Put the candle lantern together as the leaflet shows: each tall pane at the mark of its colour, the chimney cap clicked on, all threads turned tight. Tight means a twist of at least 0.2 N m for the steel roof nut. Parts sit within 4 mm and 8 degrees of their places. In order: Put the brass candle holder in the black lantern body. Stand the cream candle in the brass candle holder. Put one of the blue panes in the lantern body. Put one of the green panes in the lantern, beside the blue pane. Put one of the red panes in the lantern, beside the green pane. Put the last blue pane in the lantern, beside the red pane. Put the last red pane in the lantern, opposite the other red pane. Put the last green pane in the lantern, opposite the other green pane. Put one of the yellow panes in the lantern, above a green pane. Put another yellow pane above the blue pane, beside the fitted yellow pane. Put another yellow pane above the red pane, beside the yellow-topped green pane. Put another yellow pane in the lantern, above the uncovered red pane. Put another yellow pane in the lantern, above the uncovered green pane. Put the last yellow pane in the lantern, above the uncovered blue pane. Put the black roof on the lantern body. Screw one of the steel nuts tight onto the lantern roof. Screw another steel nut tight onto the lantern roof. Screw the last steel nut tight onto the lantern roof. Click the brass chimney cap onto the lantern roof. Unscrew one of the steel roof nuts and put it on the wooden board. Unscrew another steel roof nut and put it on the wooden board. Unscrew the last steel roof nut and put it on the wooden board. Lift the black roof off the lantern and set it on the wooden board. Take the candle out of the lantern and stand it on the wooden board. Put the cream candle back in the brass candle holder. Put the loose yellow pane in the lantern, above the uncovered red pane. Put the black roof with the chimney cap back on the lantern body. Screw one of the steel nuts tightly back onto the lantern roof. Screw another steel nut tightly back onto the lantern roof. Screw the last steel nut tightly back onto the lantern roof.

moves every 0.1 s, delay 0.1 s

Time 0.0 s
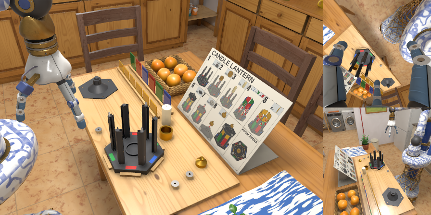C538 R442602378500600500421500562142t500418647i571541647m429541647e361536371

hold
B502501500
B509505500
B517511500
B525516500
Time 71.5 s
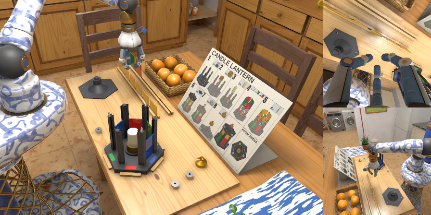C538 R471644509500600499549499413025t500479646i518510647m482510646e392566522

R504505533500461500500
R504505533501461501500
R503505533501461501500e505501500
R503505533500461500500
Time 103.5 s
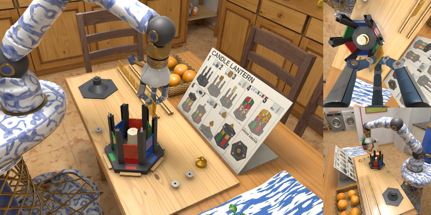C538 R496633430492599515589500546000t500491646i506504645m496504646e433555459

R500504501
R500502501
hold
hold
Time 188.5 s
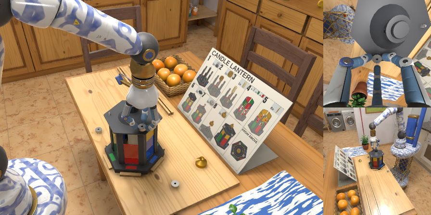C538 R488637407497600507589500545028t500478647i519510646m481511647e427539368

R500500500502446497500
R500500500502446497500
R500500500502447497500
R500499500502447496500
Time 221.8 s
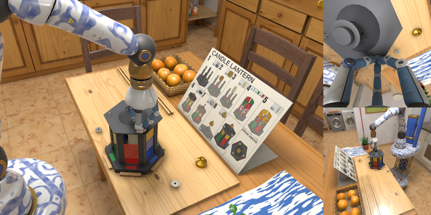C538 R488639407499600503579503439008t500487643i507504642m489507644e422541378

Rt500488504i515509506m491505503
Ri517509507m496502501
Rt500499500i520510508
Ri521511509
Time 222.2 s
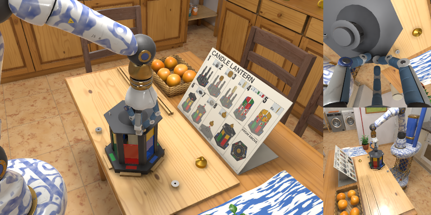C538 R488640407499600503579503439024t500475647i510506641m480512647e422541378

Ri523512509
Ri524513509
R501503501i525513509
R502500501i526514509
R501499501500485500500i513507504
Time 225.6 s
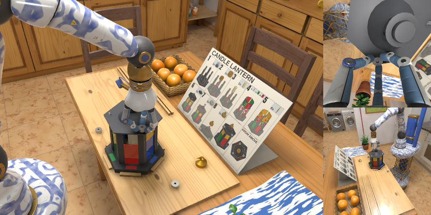C538 R488641407500600503596499527019t500484645i518506646m487513645e424540373

R500500500500512500500
R500500500500508500500i477496489m512479489
R500500500500506500500
R500500500500506500500m511478489e497501504
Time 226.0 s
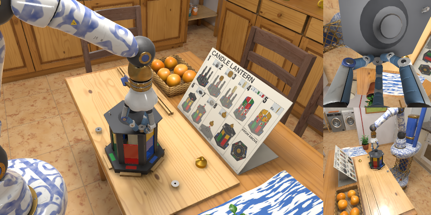C538 R488641407500600503600500509019t500483646i517507646m488513645e424540374

R500500500500506500500
R500500501500507500500i477496488m511478489
R500500500500507500500
R501500500500506500500m516490491
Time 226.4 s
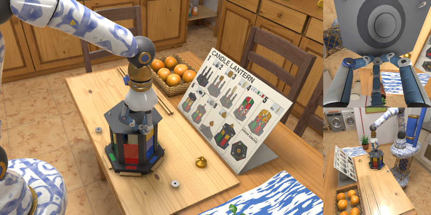C538 R488641407500600503600500501019t500483646i517508646m484504645e423540375

R501500501500506500500t500513493m516493491
R500500500500498500500
hold
hold
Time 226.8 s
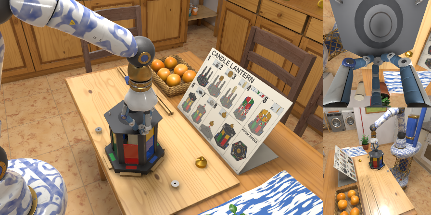C538 R487641407500600503600501497018t500484645i517509646m484504645e423540375

Ri478494489m516493492
Ri478493489m517494492
Rt500507497i487496495m510497496
Rt500501500i499500500m501499500
Rt500499500i500501500m499500500
Rt500499500i501501500m498500500
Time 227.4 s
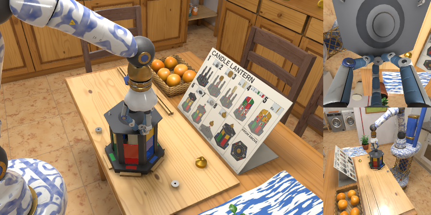C538 R488641407500600503600500499020t500483646i518509647m484505646e423540375

Rt500498499i501501499m498501499
Rt500498499i501501499m498501499
R500499500
R500499500t500499500m499501500
Rt500499501m499503501
Rt500498501m499504501
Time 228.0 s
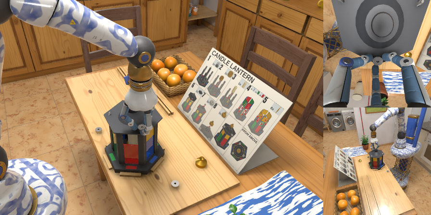C538 R488641407500600503600500498026t500480645i520511646m481506645e423540375

Rt500498501i500501501m499504502
Rt500498501m499503501
R500499500m499502501
R500496500t500499500
R499494500500492500500t500499500m500501500
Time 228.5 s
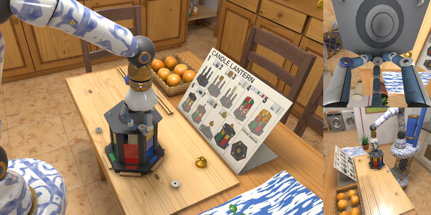C538 R488641407500600503600500498030t500477647i520512647m480510646e423540375

R498494500501476500500
R498496500501463500500
R499498500500459499500
R500499500499466499500
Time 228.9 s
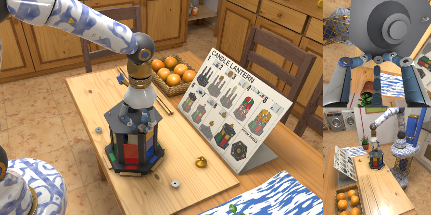C538 R487638407499600504595500530030t500477647i520512647m480511647e423539372

R500500500499483500500
R500500500500496500500
hold
hold
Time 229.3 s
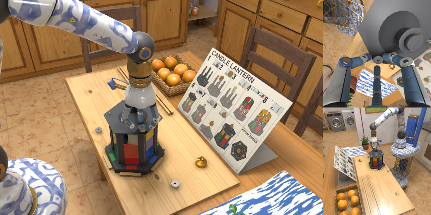C538 R487638407499600503581499558030t500477647i520512647m480511647e424539372

hold
R502504501
R503508501t500503500i497498500m502499500
R502507501t500505500i495497500m504498500
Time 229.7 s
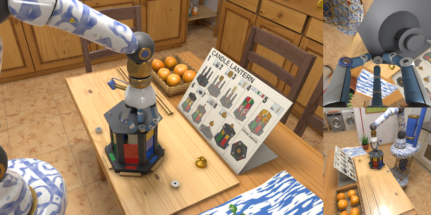C538 R487639407499600503581499558030t500477647i520512647m480511647e424540372

R501504500t500505500m504498500
Rt500501500i498499499m501499500
Rt500506497i491495495m508495496
Rt500512494i484491491m515492492
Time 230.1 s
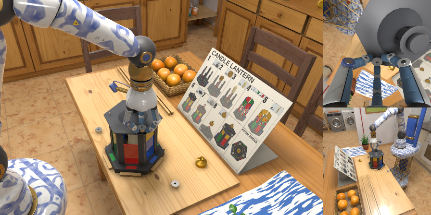C538 R488641408499600503581499558022t500481646i516509646m483509646e425540373

R500500500500501500500t500515493i481489489m519490489
R500499499500507500500t500516492i479488487m520489488
R500499499500513500500t500512494i484491491m516491491
R500499500500516500500t500512494i482492490m516490490
R500499500500517500500t500511495i483494491m514489492
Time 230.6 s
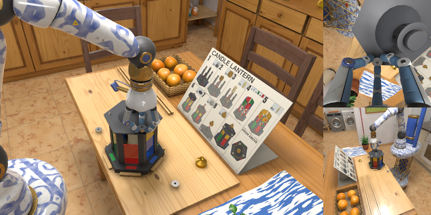C538 R488641408499600503587499549019t500483645i516507646m485510646e425540374

R500499500500517500500i482495491
R500499499500517501500t500513494i479495490m515486490
R500499499500517501500t500514493i476495488m517484488
R500499499499517500500t500516492i474494486m518481487
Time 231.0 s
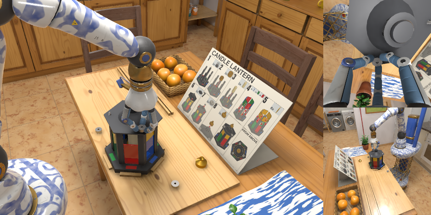C538 R488641408499600503597500526019t500483645i517505646m487512646e424540374

R500499500499517500500i474495486m516480487
R500499500500516500500t500515492m513480488
R500499500500512500500i477494487m511479489
R500499500500508500500t500515492i477494488m510479489
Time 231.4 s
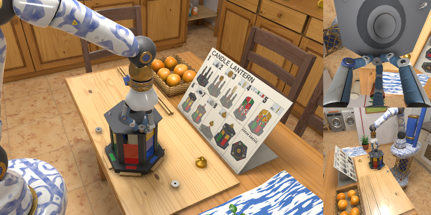C538 R488641408499600502600501501019t500482646i516507646m489513645e424541375

R500500500500499500500i477495488m509478489
hold
Rm508477489
hold
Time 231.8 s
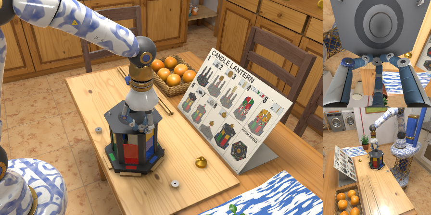C538 R488641408499600502600501499019t500481646i515508646m489512645e424541376

hold
Rt501513494i485495492m509484492
Rt500504498i494498498m503495498
R499499500t500499500i501500500m500501500
Rt500499500i501501500m498500500
Rt500498500i501501500m498500500
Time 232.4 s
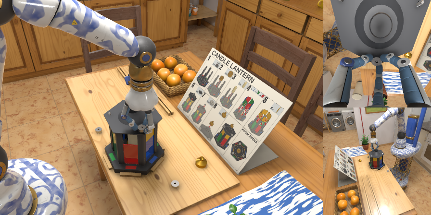C538 R488641408499600502600501499022t500480646i516508646m488514646e424541375

R500499500500500500500t500498500i502501500m498500500
Rm498499500
R500500500
Rt500501500
Rt500501500
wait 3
R500497500
R500494500500497500500
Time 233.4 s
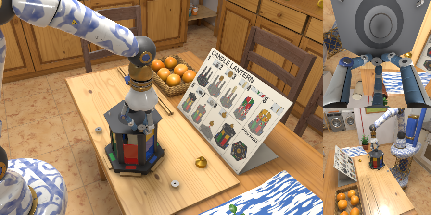C538 R488641408499600502600501499026t500478646i518510646m485513646e424541375

R499493500501482500500
R498494500501467500500i501501500m499500500
R498496499501460499500t500499500m497500500
R499499500501461499500i502502500m496499500
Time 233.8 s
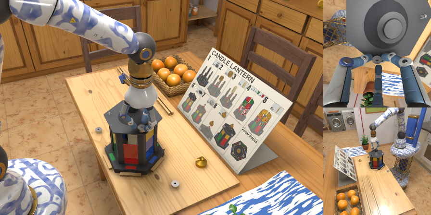C538 R487638408499600503597500525026t500478646i518510646m485513646e424540373

R500500500500476499500
Rt500499500m497499500
Rm498499501
hold
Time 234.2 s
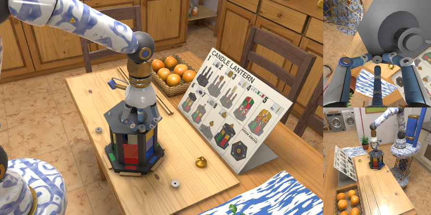C538 R487638407499600503581499559030t500477646i520511646m481512646e424539371

hold
R500503500
R501507499t500502500i498499500m503499500
R501506499t500504500i496498500m505498500
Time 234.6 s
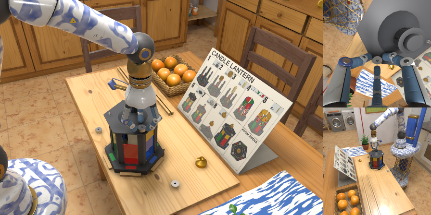C538 R487639407499600503581499558031t500477646i520512646m480512647e424539371

R500504500t500504500m505497500
Rt500504500i496498500
Rt500503499i496498498m505497498
Rt500509496i488493494m513492493
R500500500500501500500t500512494i484491491m518490490
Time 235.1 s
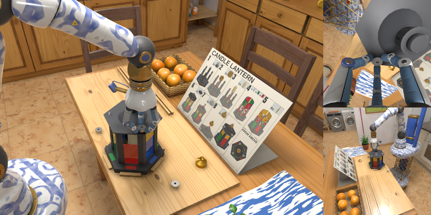C538 R487641407499600503581499558022t500481646i517510646m483510647e425540372

R500500500500507500500t500511495i485492492m516491491
R500499500500513500500m516491491
R500499500500516500500
R500499500500517501500i485494492m515490491
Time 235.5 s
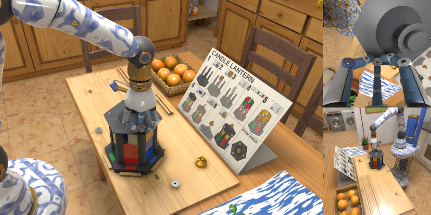C538 R487641407500600503587499550019t500483645i516507646m485510646e425540373

R500499500500517501500i484496492m514489491
R500499500500517500500
R500499500500517500500t500511495i481497491m515485490
R500499500500517500500t500513493i478497489m516483488
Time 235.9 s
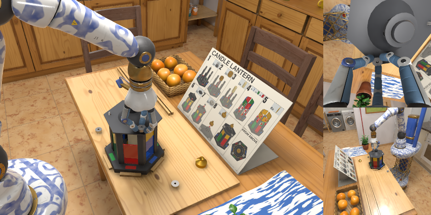C538 R487641407499600503597500526019t500483645i517505645m487512646e424540373

R500499500500517500500t500514492i475497487m517480486
R500499499500516500500i475499488
R500499499500512500500m516477486
R500499499500508501500t500516492i473500486m516476485
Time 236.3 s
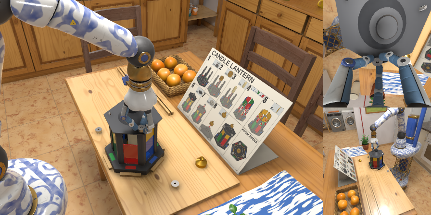C538 R487641408500600503600500501019t500483645i517504645m488514646e424540374

R500499500500507501500t500518491i472497485m516475484
R499499500500506500500t500519490i474492484m515474484
R500500500500498500500
Ri475491485m514473484
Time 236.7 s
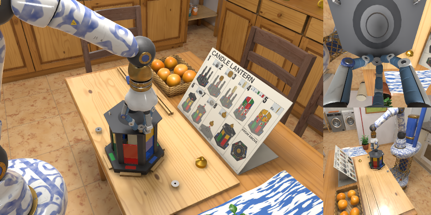C538 R488641407499600503600501491019t500482646i514509645m489513645e424540374

hold
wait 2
Rt500513494i484494492m511482490
R499499500t500503499i496499499m502495499
Rt500499500i501500500m499500500
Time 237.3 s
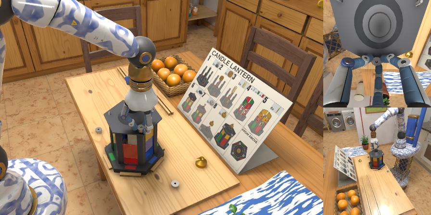C538 R488641407499600503600501496019t500481646i514509645m489512645e424540375

R500499500t500499500i501501500m499500500
Rt500498499i501501499m498500499
hold
hold
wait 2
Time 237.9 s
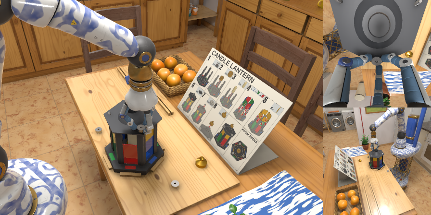C538 R488641407499600503600501495025t500478645i516510645m486514645e424540374

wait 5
R500498500
R500492500
R504485497500499500500t500495501i505503501m493502501
R513478491500495500500i506503501m492502501
R522479485500488500500t500495501i506503501m492501501
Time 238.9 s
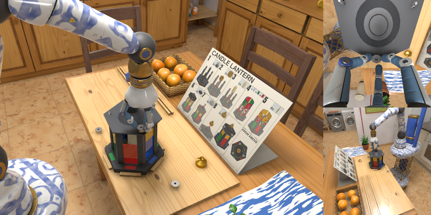C538 R488637407499600503600501495026t500477645i517511645m485514645e423540373

R527491482500480500500i504502501m495500501
R528504481500475500500i503501501
R526513482500473499500m498499500
R523518484500472499500
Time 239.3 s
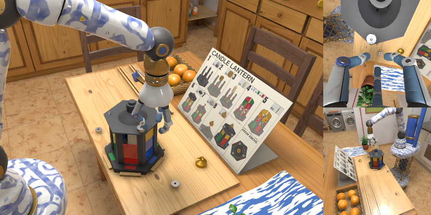C538 R499633400499600503597501523038t500473646i523514646m477514647e429541373

R520523487500472499500
R517527488499473499500
R514528489499473499500
R512528491500472499500
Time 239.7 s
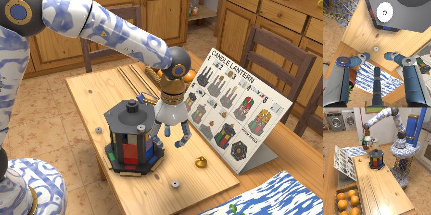C538 R509643394498600502579500561039t500473646i524514647m476514646e439546375

R511530492500472499500
R509532494500473499500
R506534496500473499500
R503537497500475499500
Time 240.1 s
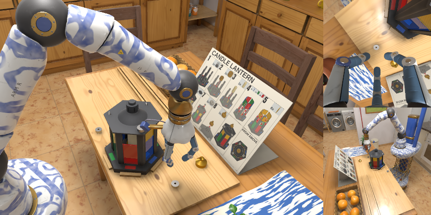C538 R514656390499600501547500588039t500473646i524514647m476514646e448551375

R501540498500483499500
R500539499500490499500e515516508
R499529500
R499517500
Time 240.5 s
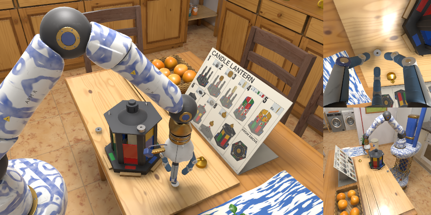C538 R515674390499600500520500598039t500473646i524514647m476514646e456558377

R500507500
R500502500
hold
hold
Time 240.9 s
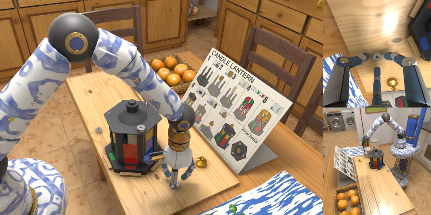C538 R515679390500600500520500598039t500473646i524514647m476514646e458560378

hold
R500506500t500503500i496498500m503498500
R500512500t500509500i495497500m508496500
R500513500t500510500m508495500
R500512500t500504500i495497500m504498500
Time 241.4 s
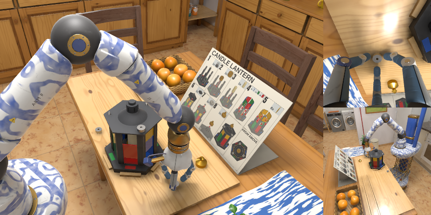C538 R515681390500600500520500598033t500476646i522513647m479512647e459561379

R500508499t500503500i495497500m503498500
Rt500503499i495497498m505497498
Rt500509496i489494494m512493494
Rt500512494i485492491m516491491
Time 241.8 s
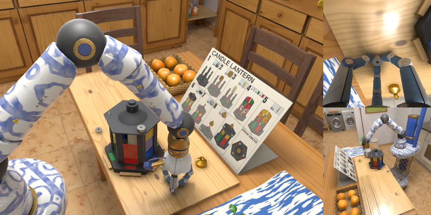C538 R515685390500600500520500598023t500481647i517510647m483509647e461563379

Rt500511495i487493493m515492492
hold
Rt500511495i487493493m516492491
Rm516491491
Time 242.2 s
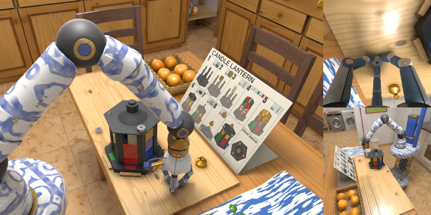C538 R515685390500600500520500598019t500483646i516509645m484509646e461563379

Ri486492493
Rt500512495m517491491
R500498500t500512494i485492492m517490490
R500493500
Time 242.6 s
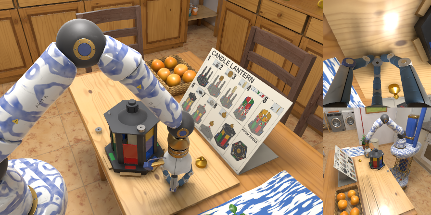C538 R515685390500600500520500598019t500483646i516509646m485509646e461563379

R500486500
R500474500
R499463500500499500500t500512494i484492491
R499455501500493500500t500513494i483492491m518489489
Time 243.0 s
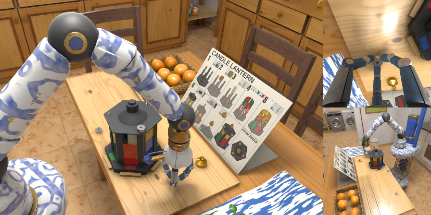C538 R515676390500600500519500598019t500484645i516509646m485509646e458560378

R499451503500485500500m519489489
R498451507500475501500
R495454512500466501500
R493459518500462501500
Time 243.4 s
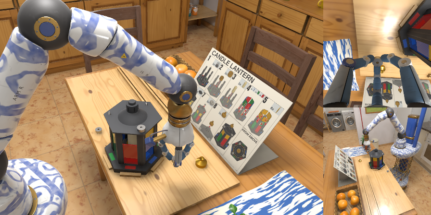C538 R514655392500600501490499600019t500484645i516509645m484509646e449550372

R491462521500461500500
R489465524500461500500
R488467527500461501500
R486472531500462501500
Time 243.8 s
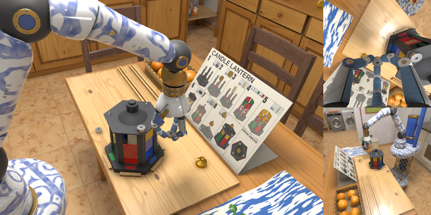C538 R509638401501600500436500577019t500484645i516509645m484509646e442545368

R485477533500462500500
R483480535500461500500t500512494i484492492m518489490
R482482537500461501500
R482484537501462501500e497501510
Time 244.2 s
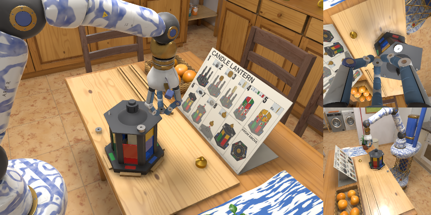C538 R501628416501600500404501527019t500484645i516509646m484509646e439544369

R482486537501462500500
R481493539500462500500
R481502539500464500500
R485515532501473500500i485493492m518490489
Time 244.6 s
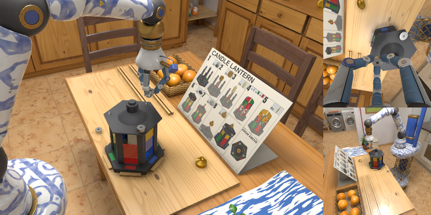C538 R493623432501600500405501469019t500484645i515509646m484509646e438545374

R489525523501483500500
R494524512500491500500
R497517504501496500500
R499509500
